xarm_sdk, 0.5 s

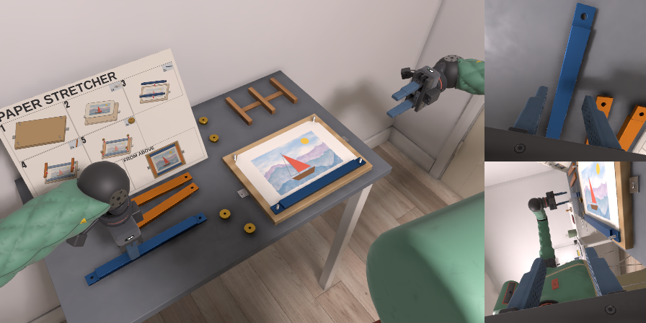R 591 -476 939, -11 99 -9, 1 -9 -100, 50. L 564 256 854, 0 0 -100, 99 13 0, 44. Base. Camera 70 242 1640, 57 -30 -76, -46 -89 1
right.set_servo_cartesian([590.9, -476.1, 938.7, -95.2, 0.1, 6.2])
right.set_gripper_position(386)
left.set_servo_cartesian([564.2, 255.7, 854.4, -179.8, 0.0, 97.6])
left.set_gripper_position(342)
base.move(0.0, 0.0, 0.0)

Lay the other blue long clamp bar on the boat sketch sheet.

right.set_servo_cartesian([591.1, -476.3, 938.3, -95.1, 0.1, 6.2])
left.set_servo_cartesian([569.3, 224.1, 832.6, -179.8, -0.1, 97.6])
